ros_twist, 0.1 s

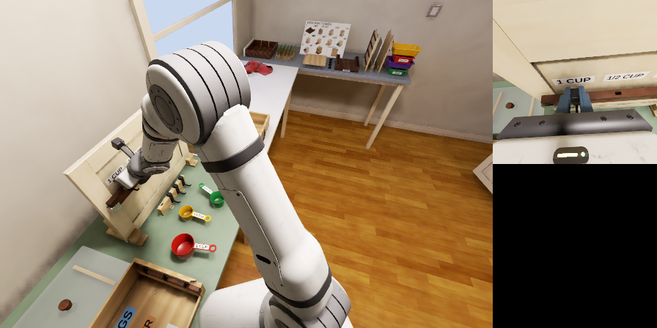R 546 413 292, 41 66 -63, 85 -53 0, 15. Base. Camera 2 131 838, 67 -17 -72, -24 -97 0

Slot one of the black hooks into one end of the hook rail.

twist: {linear: {x: 0.003, y: 0.001, z: -0.021}, angular: {x: 0.00, y: 0.00, z: 0.00}}
gripper: {position: 0.000}
cmd_vel: {linear: {x: 0.000, y: 0.000}, angular: {z: 0.00}}
